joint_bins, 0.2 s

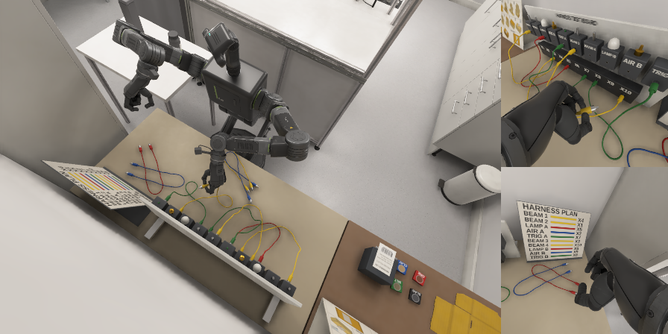R joints 146 43 -91 108 -89 101 -78, 472 -170 322, 16 22 -96, 82 -58 0, 13, tips 17 27 106, 17 66 108, 6 44 74, -10 40 66, -21 39 59. L joints 131 43 -113 118 -116 81 -34, 555 173 126, 40 -35 -85, -55 -83 8, 2, tips 17 -34 106, 19 -57 108, 7 -45 63, -10 -43 56, -22 -41 51. Torso joints 173. Base. Camera 819 459 1105, -42 -15 -89, -51 86 9

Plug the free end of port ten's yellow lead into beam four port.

128 128 128 128 128 128 128 33 128 128 128 128 128 128 128 128 128 128 128 128 128 128 128 131 128 125 118 135 140 139 0 128 128 128 128 128 128 128 128 128 128 128 128 128 128 128 128 128 128 128
